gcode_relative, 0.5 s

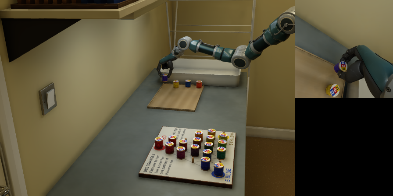R 186 -825 84, 2 -4 -100, 42 -90 5, 25, tips 15 27 124, 24 68 125, 7 68 125, -10 40 60, -21 40 55. Base. Camera 1589 512 708, -64 -68 -37, -72 69 -4

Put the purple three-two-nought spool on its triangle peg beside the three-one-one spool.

G91 G1 X56.8 Y68.0 Z41.5 A-0.3 B0.0 C8.2 S10.2
M100 (thumb) -0.4 -1.4 0.8
M100 (middle) -0.8 1.7 0.9
M100 (ring) 0.1 0.8 -3.1
M100 (little) -0.3 1.1 -2.0
